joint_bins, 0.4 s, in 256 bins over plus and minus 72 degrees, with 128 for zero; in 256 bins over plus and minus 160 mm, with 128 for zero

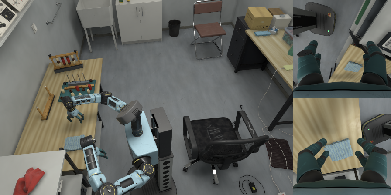R joints 65 63 -42 90 -102 116 46, 478 -409 955, -1 0 -100, -89 45 0, 71, tips 19 -44 131, 19 44 131, -19 44 131, -19 -44 131. L joints 121 28 -88 110 -59 95 96, 348 40 1043, 0 0 -100, 98 21 0, 112, tips 19 66 131, 19 -66 131, -19 -66 131, -19 66 131. Torso joints 604. Base. Camera 135 715 2262, -15 -66 -74, -96 27 -5

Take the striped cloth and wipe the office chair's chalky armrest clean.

155 105 93 108 132 117 110 164 128 128 128 128 128 128 128 128 128 128 128 128 135 127 121 127 132 124 175 255 128 128 128 128 128 128 128 128 128 128 128 128 127 128 128 128
